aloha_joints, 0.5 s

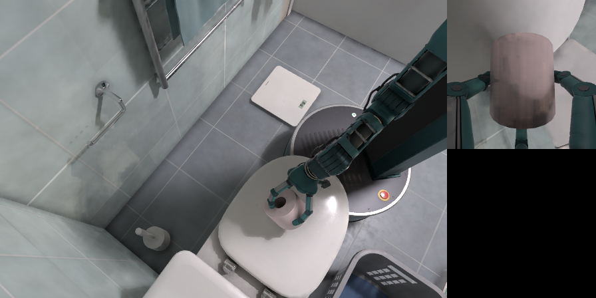R joints -33 -2 102 -11 -91 -21, 427 219 102, 56 47 -68, 30 66 69, 84, tips 0 -58 152, 52 30 152, -29 17 150. Torso joints 465. Camera 632 354 988, -6 -37 -93, -99 16 1
[-0.581, -0.037, 1.785, -0.184, -1.581, -0.370, 0.57, 0.000, -0.058, 0.152, 0.052, 0.030, 0.152, -0.029, 0.017, 0.150, 0.465]

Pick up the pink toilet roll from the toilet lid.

[-0.402, 0.038, 1.711, 0.120, -1.725, -0.343, 0.47, 0.000, -0.046, 0.152, 0.036, 0.023, 0.152, -0.021, 0.015, 0.149, 0.465]
